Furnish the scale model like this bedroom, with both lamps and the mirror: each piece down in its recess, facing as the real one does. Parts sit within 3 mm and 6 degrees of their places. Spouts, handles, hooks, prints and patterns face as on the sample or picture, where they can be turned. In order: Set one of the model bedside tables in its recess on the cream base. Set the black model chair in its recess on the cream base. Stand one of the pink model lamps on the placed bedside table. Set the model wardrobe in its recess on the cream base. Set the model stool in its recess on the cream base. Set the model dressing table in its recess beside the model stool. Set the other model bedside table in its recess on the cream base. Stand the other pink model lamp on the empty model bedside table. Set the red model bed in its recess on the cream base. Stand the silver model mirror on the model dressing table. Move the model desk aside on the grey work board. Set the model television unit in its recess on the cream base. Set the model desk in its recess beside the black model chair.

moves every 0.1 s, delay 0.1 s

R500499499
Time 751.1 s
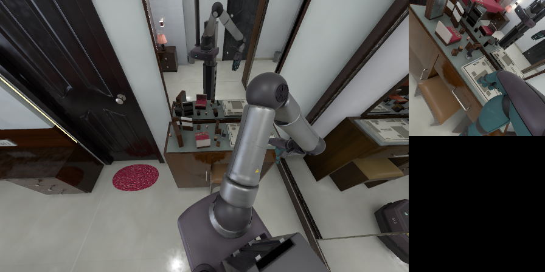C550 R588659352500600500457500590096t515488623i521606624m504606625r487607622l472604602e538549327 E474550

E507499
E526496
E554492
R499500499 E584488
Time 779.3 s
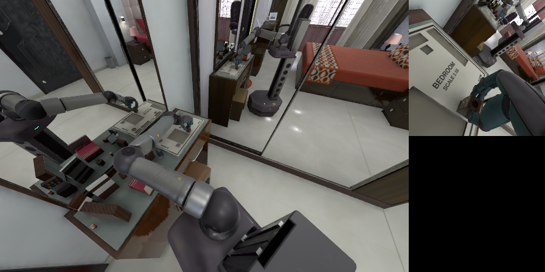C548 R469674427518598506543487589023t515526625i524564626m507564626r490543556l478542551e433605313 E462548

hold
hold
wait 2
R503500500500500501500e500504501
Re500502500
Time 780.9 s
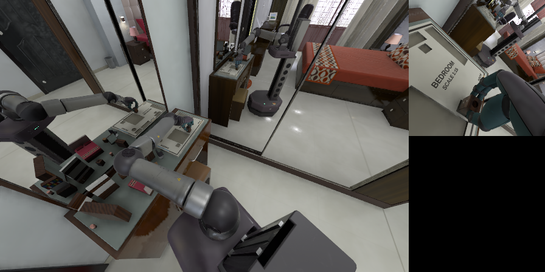C548 R470675426518598507543486589023t515526625i524564626m507564626r490543556l478542551e433606313 E462548

R499502499
hold
R500500499500500502500
R503500500499500504500
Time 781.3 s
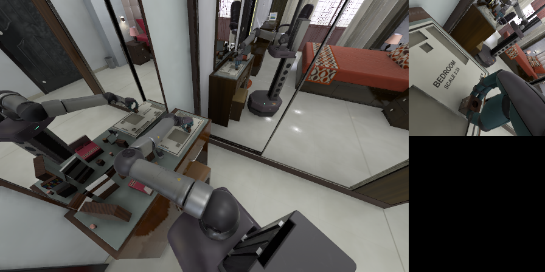C548 R469676426518598507543486589023t515526625i524564626m507564626r490543556l478542551e432606313 E462548

R505502501498500507500
R506503501497500508500
R505503501497500509500
R505503501497500508500
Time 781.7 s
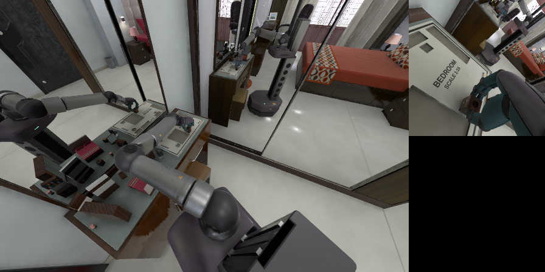C548 R470677427512599505544490589023t515526625i524564626m507564626r490543556l478542551e434602316 E462548

R504502501498500507500
R504501501498500505500
hold
R502500500500500502500
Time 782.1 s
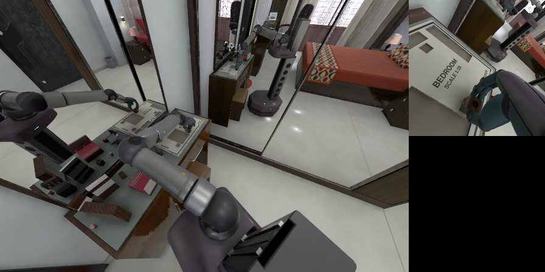C548 R470678427503600502544497590023t515526625i524564626m507564626r490543556l478542551e438597320 E462548

hold
hold
R501500500500500500500
Rt501512497i499495499m499494498
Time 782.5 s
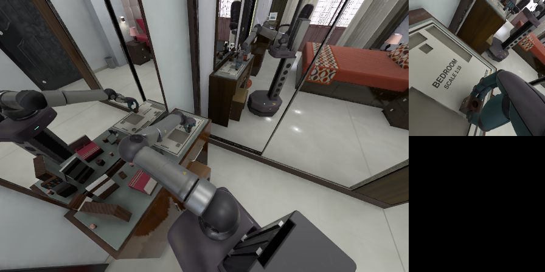C548 R471678427502600502544498590023t515526625i524564626m507564626r490543556l478542551e438595320 E462548

R501499500t500504499i500498499m500498499
Rt500499500i500501500m500501500
Rt500497500i500503500m500503500
R501499499t500495500i500505500m500505500
Rt500492500i500510500m500510500r500498504l500500503
R501498499t500495500i500508500m500508500r500499503l500499503
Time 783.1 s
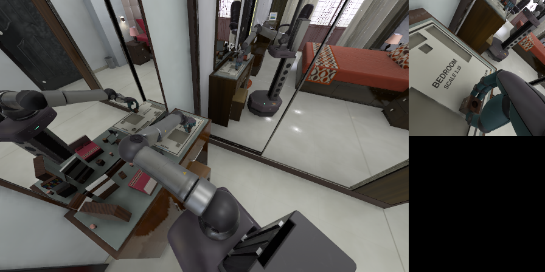C548 R471678427502600502544498590032t515521625i524568626m507568626r490543556l478542551e438596320 E462548

R500495499t500499500r500498507l501498506
R499491498500501500500i500501500r500499504l500499503
R495486494500502500500l500500503
R490482489500504500500t500507500i500494500m500494500r500500504l500499503
